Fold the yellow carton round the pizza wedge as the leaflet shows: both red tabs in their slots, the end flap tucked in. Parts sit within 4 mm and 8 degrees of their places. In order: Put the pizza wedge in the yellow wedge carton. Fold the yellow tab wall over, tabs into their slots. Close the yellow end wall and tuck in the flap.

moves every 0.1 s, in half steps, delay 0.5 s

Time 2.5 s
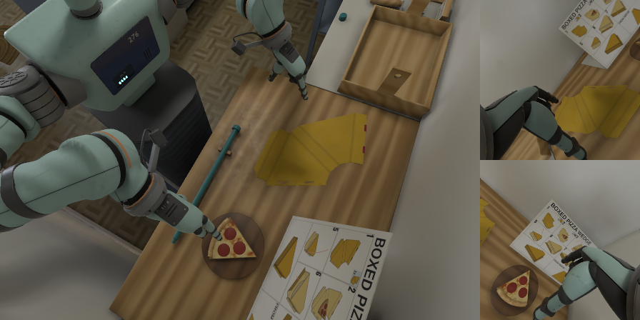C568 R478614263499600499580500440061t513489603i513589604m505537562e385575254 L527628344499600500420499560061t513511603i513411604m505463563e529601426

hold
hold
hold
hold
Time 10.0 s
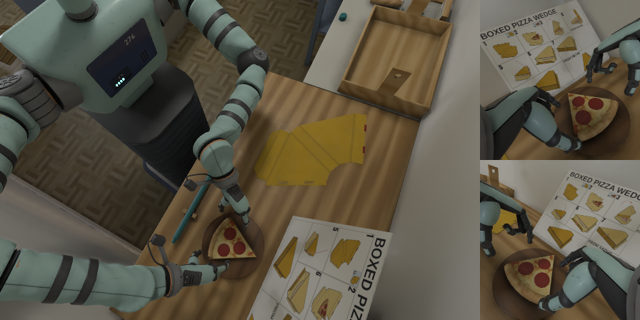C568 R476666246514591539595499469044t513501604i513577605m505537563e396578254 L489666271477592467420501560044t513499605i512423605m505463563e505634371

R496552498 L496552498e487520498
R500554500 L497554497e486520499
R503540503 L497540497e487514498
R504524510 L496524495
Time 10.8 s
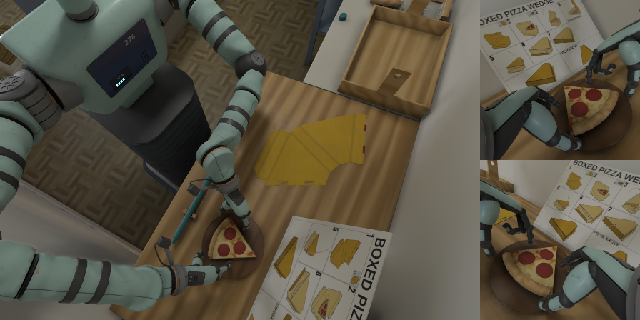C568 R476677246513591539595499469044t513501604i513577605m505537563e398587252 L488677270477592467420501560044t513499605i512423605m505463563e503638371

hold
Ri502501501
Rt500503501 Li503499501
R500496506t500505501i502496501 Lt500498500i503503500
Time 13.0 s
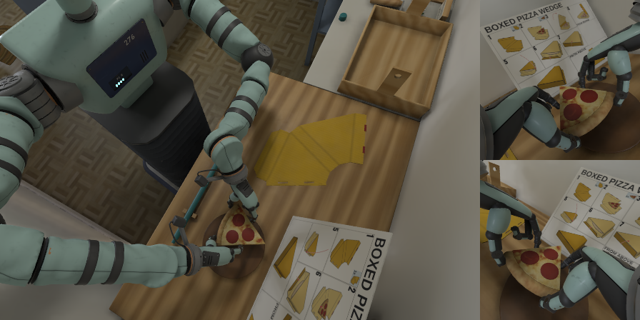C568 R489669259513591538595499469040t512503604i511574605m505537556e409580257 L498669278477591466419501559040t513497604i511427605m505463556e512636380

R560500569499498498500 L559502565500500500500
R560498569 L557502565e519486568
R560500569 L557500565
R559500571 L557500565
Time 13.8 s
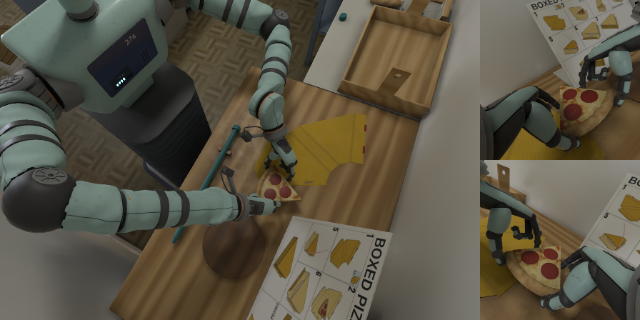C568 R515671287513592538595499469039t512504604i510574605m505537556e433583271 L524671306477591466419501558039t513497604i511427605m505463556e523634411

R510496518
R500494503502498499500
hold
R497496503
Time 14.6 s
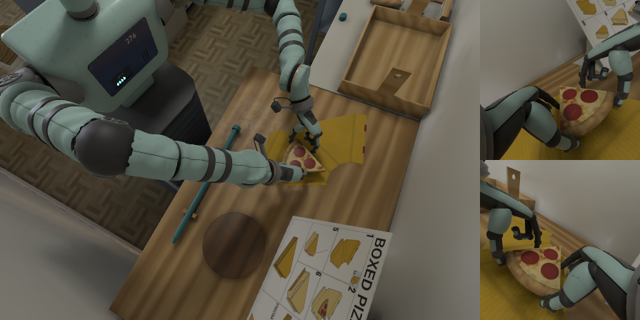C568 R531672305513591538595499469039t512504604i510574605m505537556e447585288 L540672323477591466419501558040t513497604i511427605m505463556e524630427

R496522501 L495522497
R495512504 L493510498
hold
L494496500
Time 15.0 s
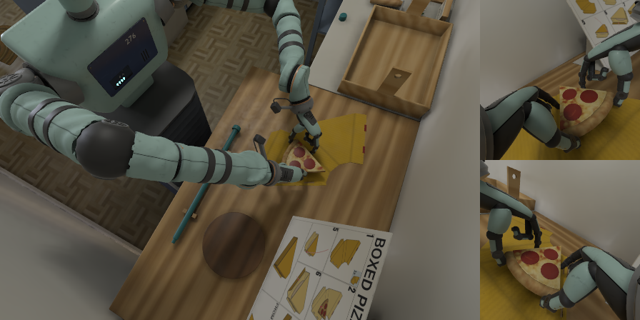C568 R530675305513591538595499469039t512504604i510574605m505537556e447589286 L540675324477591466419501558040t513497604i511427605m505463556e524632427

hold
hold
R495496497t500502501i502498501m500500501 L497494503t500498501i502501501m500500501
R491494492t500495501i502505501m500500504 L499492508t500505501i502493501m500500504
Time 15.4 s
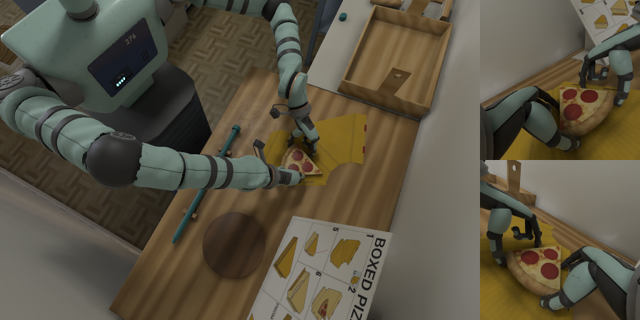C568 R530679305513591538595499469039t512504604i510574605m505537556e447592285 L540679324477591466419501558040t513497604i511427605m505463556e523634427

R487484488t500491500i502509500m500500505 L502484514t500509500i501491501m500500505
R484470488t500490499i501510499m500500505 L502470517t500509499i500489499m500500505
R487444488 L499444514i500494499
R489430491m500500502 L499428511
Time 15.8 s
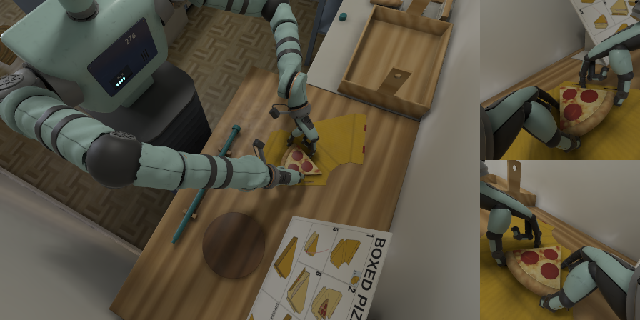C568 R530679305513591538595499470039t513504604i511574605m505537556e447592285 L540679324477591466419501559039t513497605i512427605m505463556e523634427

R492450497 L498450507
L498480501
R497496500
hold
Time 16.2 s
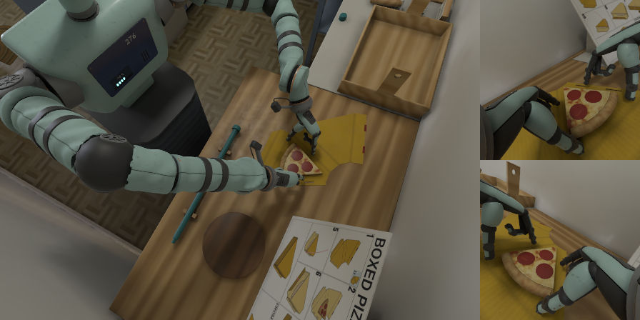C568 R528673302514591538595498470053t513495604i513584605m505537562e444586283 L541673327477591466419501559053t513505604i513416605m505463562e524630430

hold
hold
R494496500 L494496500
R493498498 L493496498
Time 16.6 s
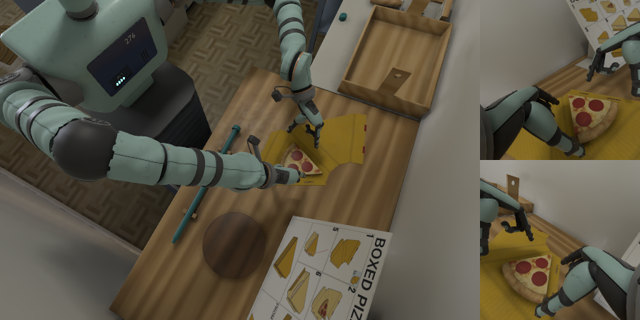C568 R527667302513591538595499470055t513493604i513585605m505537562e443580285 L541667328477591466419501559055t513506604i513415605m505463562e525627431

R494498500
hold
hold
hold
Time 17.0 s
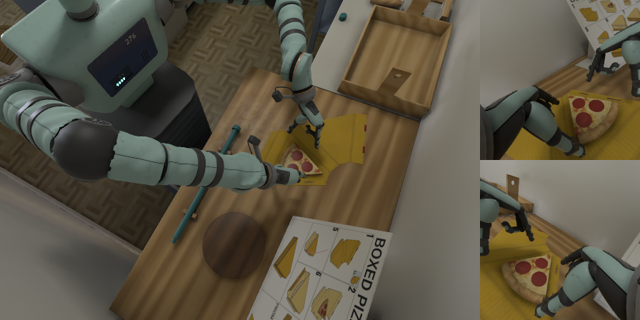C568 R527667302513591538595499470055t513493604i513585605m505537562e443580285 L541667328477591466419501559055t513506604i513415605m505463562e525627431

Lt500501500
Lt500502500i500498500
Lt500503499i500497499
Lt500503499i500496499
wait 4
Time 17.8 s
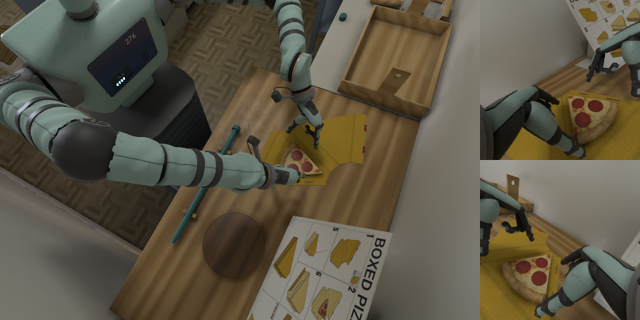C568 R527667302513591539595499470055t513493604i513585605m505537562e443580284 L540667328477591466419501559057t513508604i513414605m505463562e525627431

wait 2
Rt500496499i501505498m500501505
Rt500488496i502514494m499512523
Rt500481490i504517490m498543534
Rt500480487i504516490m498562526
Rt499486490i503514490m499559508
Rt500493493i502509493m500536495
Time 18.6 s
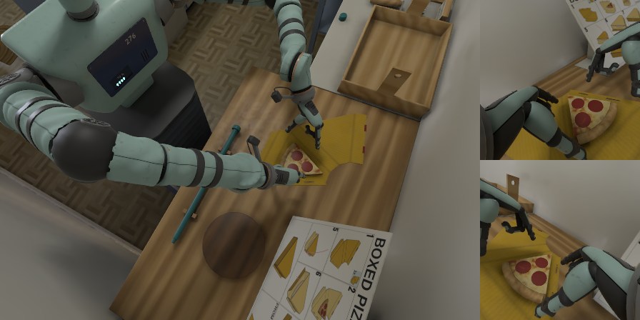C568 R527667302513591539595499470055t513493604i513585605m505537563e443580284 L540667328477591466419501559061t513510603i513411604m505463562e525627431

Rt500497496m501519493
hold
hold
hold
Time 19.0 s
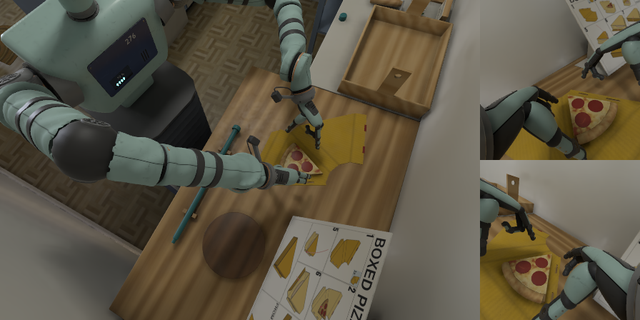C568 R527667302513591539595499470081t513474594i517603595m503583599e443580284 L540667328477591466419501559061t513510603i513411604m505463562e525627431

hold
L497494500
R496496501
R496494501e503500503 L496494501e509502498
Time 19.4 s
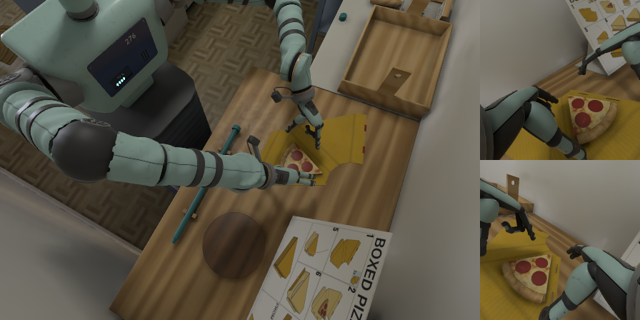C568 R527667302513591539595499470081t512469589i518610590m504610591e443580284 L540667328477591466419501559061t513510603i513411604m505463562e525627431

Re503502503 L496494501e514508498
Re501502502 Le516516497
R499492498e501498504 Le516516497
Re502500506 Le516520497
Re501502507 Le514522495
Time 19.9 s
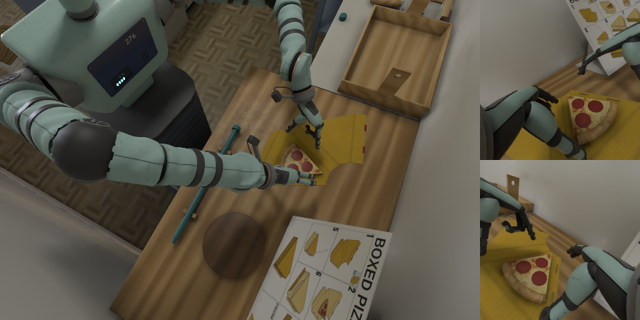C568 R527666302513591538595499470081t512469589i518610590m504611591e443580284 L540666328477591466419501559061t513510603i513411604m505463562e525626431

R496496501e502504509 L497494500e514520495
R496498501e504504510 Le513518494
Re504504510 L497498500e510516494
R497498500 L497498500e506510495
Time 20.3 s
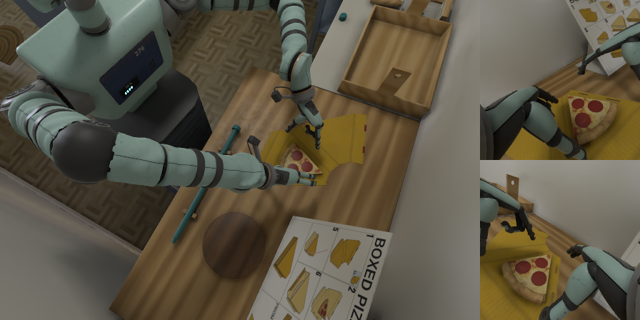C568 R527667301514591538595499470081t512469589i518610590m504611591e443580284 L540667328477591466419501559061t513510603i513411604m505463562e529630431

hold
hold
hold
hold
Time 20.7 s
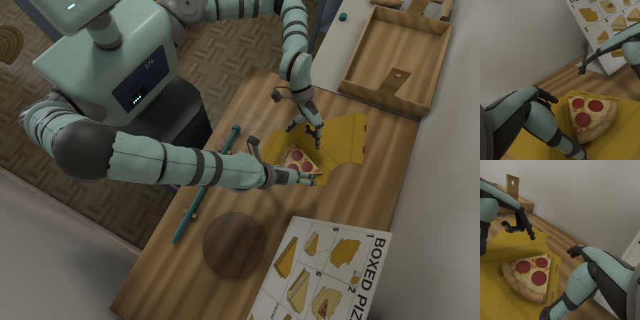C568 R527667302513591538595499470081t512469589i518610590m504611591e442580285 L540667328477591466419501559061t513510603i513411604m505463562e531634431

hold
hold
hold
hold
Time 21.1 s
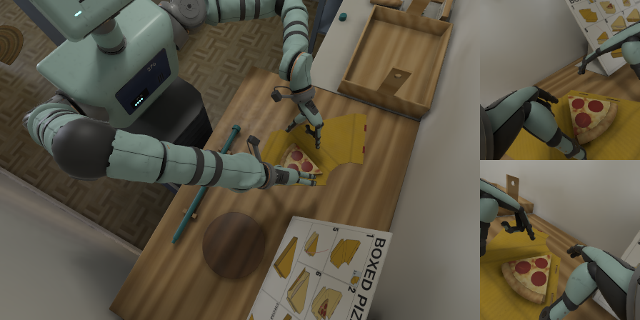C568 R527667302514591538595499470081t512469589i518610590m504611591e442580285 L540666328477591466419501559061t513510603i513411604m505463562e532634431

hold
L497496500
hold
hold
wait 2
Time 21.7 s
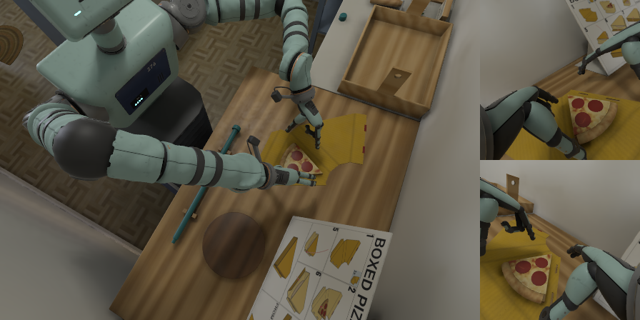C568 R527667302513591538595499470081t512469589i518610590m504611591e442580285 L540666328477591466419501559061t513510603i513411604m505463562e532634431

L537502518509508489500t500492501i500507501
L578506535517516480500t500489498i500512496
L593506543517520477500t500486493i500515490
R496498501 L593506543519520476500t500487487i500513487
L592508542520520477500t500490489i500510491
L592508542520520477500t500494496i500500499
L592506542519520476500t500495500i501504499m500500499
L592506542520520474500t500501499i500500498m500500501
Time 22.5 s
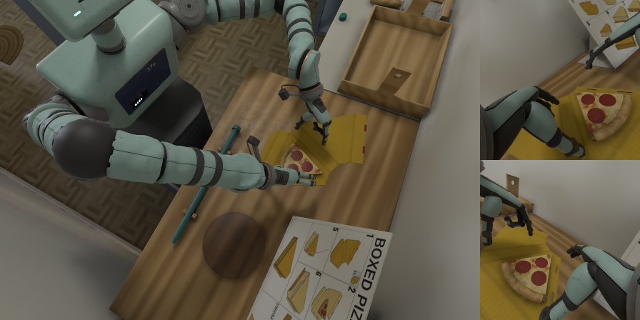C568 R527667302513591539595499470081t512469589i518610590m504611591e442580285 L552668333483595476424503565047t513502603i513421603m505463562e531632434

L592508542520520474500t500498498i500503498
L584506538517520477500i500502499m500500501
L549502523511512485500
L515498508505504493500t500498499
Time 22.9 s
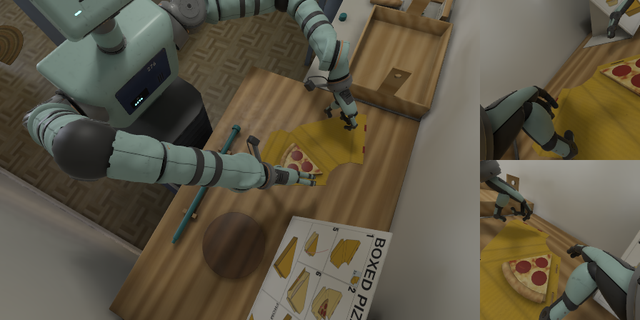C568 R527667302513591539595499470081t512469589i518610590m504611591e442580285 L573670343496600491436504577030t513490593i513431593m505463562e531631433

Lt500493498i501507498m500500498
Lt500499499i500501500m500500499
Li500499501
R497498500 Lm500500501
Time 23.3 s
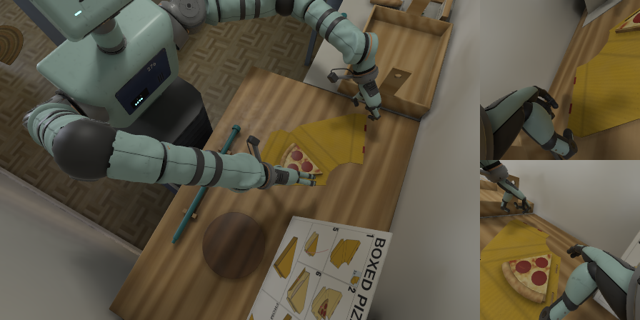C568 R527667302513591538595499470081t512469589i518610590m504611591e442580285 L593673353512599504449503586027t513488591i513434591m505463563e532633430

hold
L496498498
hold
hold
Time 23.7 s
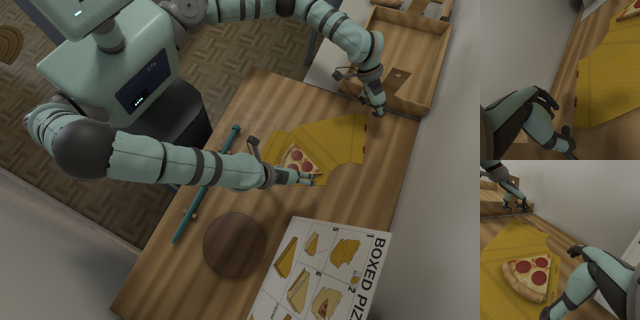C568 R527667302513591539595499470081t512469589i518610590m504611591e442580285 L594673353514599505450503586021t513484590i514438591m505463562e532633430

hold
R496498501497496500500
R492502509490486498500
R487506525478466496500
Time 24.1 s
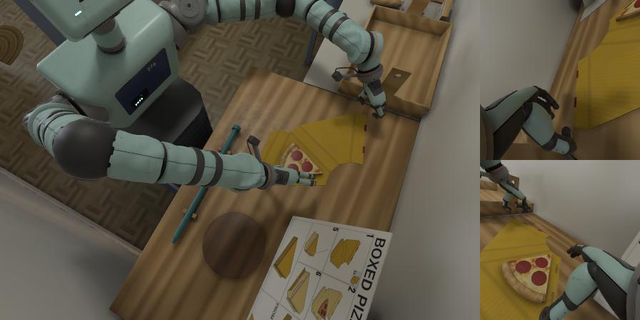C568 R527667302513591538595499470081t512469589i518610590m504611591e442580285 L594673353514599505450503586024t513486590i513435592m505463563e532633429

R480512538464442492500
R475514551451422487500
R474512555445410482500
R476510555442406476500
R479506552445408474500
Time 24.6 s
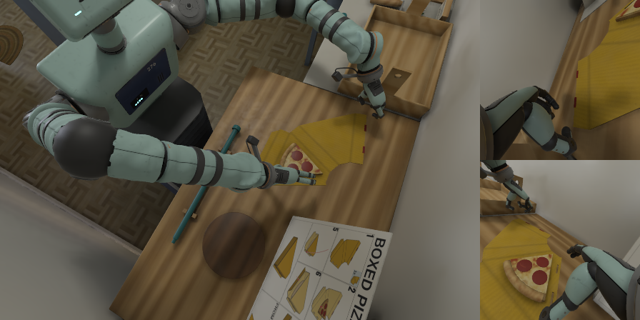C568 R527667302512593536597497475081t512469589i518610590m504611591e442580285 L594673353514599505450503586024t513486590i513435592m505463563e532633429

R484502546452416473500e510510505
R489498536463432476500
R493496525476454481500
R494496511486478491500
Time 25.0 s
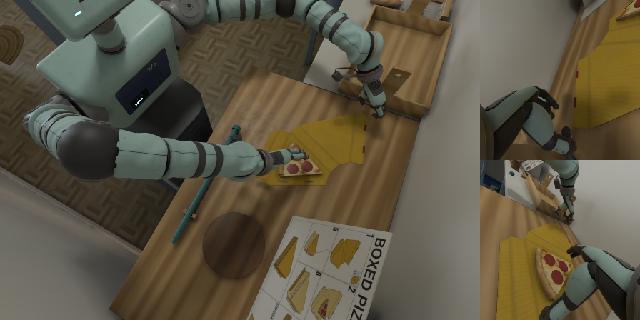C568 R522671313512599502590489541081t512469589i518610590m504611591e443582285 L594673353513599505450503586024t513486590i513435592m505463563e532633429

hold
hold
hold
hold
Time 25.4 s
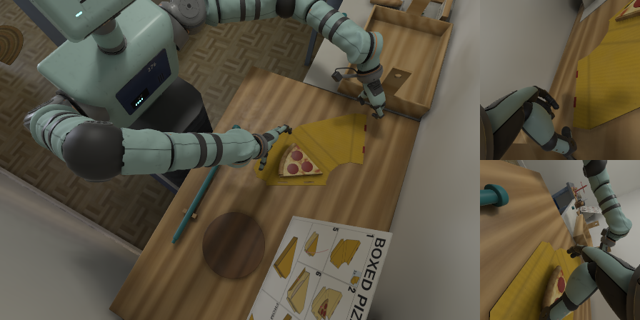C568 R520672322535592483551496586081t512469589i518610590m504611591e444583285 L594673353513599505450503586024t513486590i513435592m505463563e532633429

hold
R499498498
hold
hold
hold
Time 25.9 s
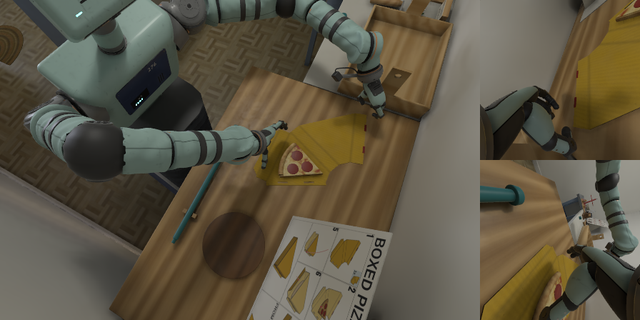C568 R520672322538591482546498589081t512469589i518610590m504611591e444583285 L594673353513599505450503586024t513486590i513435592m505463563e532633429

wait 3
R499522498
R500546497502498499500
R500550497
R499542498 L499496498
R497532500499500498500
R496522501
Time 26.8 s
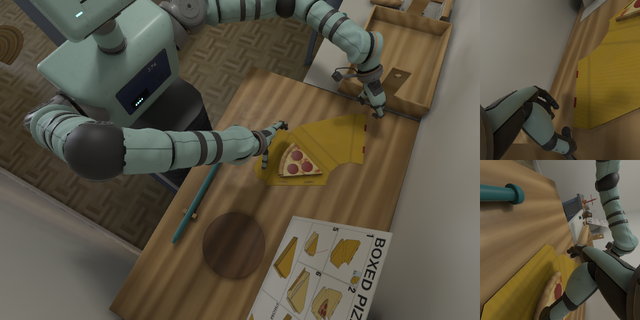C568 R520672322538591482546498589081t512469589i518610590m504611591e445585285 L594673353514599505450503586024t513486590i513435592m505463563e532633429

R497512500
R499510498t503500501
hold
Rt505500501i504499502
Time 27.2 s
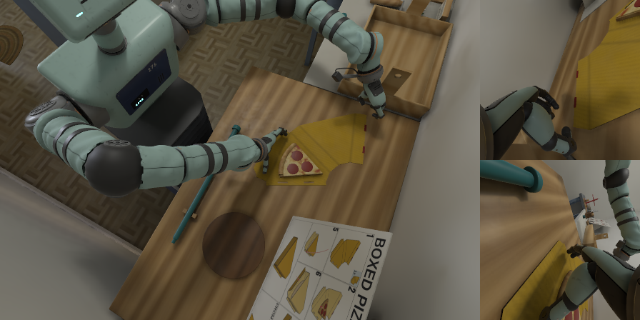C568 R521683322538591483546497589081t512469589i518610590m504611591e448594281 L594673353513599505450503586024t513486590i513435592m505463563e532633429

R499510498t506500501
R499514498t506500501i504498502
R500518500t507500501i505497502
R502520499t508500501
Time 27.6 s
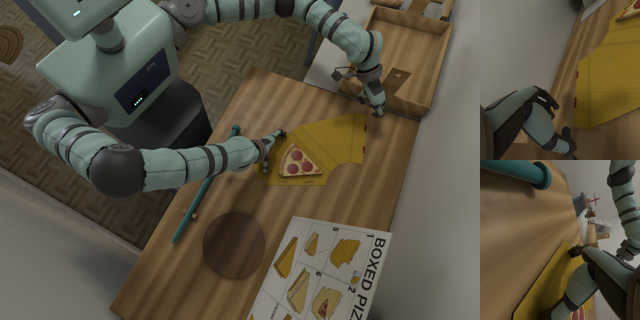C568 R520684322539590482546498589081t509469588i515611588m504611591e448595281 L594673353514599505450503586024t513486590i513435592m505463563e532633429

Ri506497503
Rt509500501
Rt510501501i507496504
Rt511501501i508495504m500499500 L502504499
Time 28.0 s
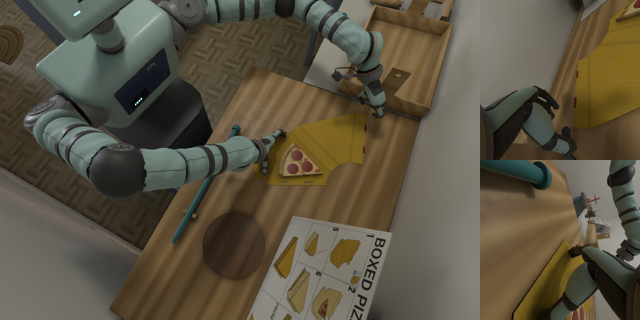C568 R520684322539590482546498589081t509469588i515612588m504611591e448595281 L594673353514599505450503586024t513486590i513435592m505463563e532633429

Rt511501501 L503534497
Rt511501501i508494504 L503564497
R499520498t512501501i508494505 L503556497
Ri508494505m500501500 L502532499
Rt512501501i509493505 L500512500
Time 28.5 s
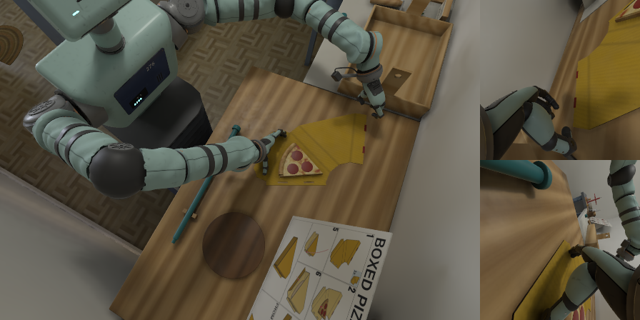C568 R520684322539590482546498589081t510469588i515612588m504611591e448595281 L594673353514599505450503586024t513486590i513435592m505463563e532634429

Rt512501501i509493505
Rt513501501i509492506 Lt501501501
hold
Rt514501501i510492506 Lt501499501i500503500
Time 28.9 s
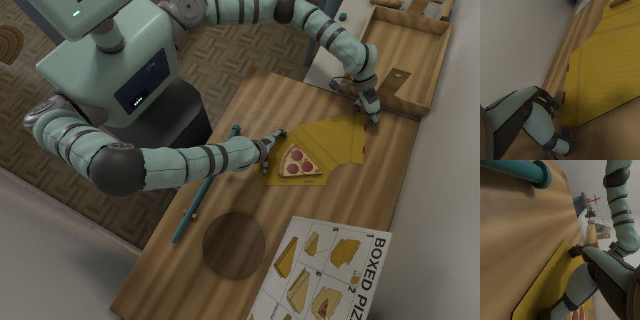C568 R520684322539590482546498589081t511468588i516612588m504610591e448595281 L594684352514599505450503586024t513486590i513436591m505463563e532639428

Ri510491506 L500506500t501493500i501508500
L500504500t502489501i502512501
Rt514502502i510491507 Li502511501
Rt514502502i510490507 Lt501500500i500500499
Rt515502502 Lt501500499i500502498m500500498
Lt501498498i500504497m500500497
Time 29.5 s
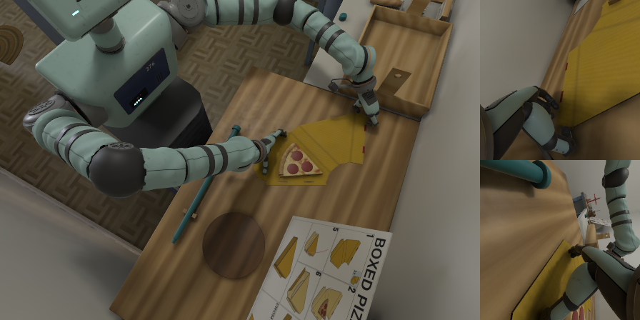C568 R520684322539590482546498589081t511468588i516612588m504611591e448595281 L594684352514599504450503586023t513485590i513436591m505463563e532639427

hold
Ri510489507 Lt501495500i501506499m500500497
Lm500500497
Rt515503502
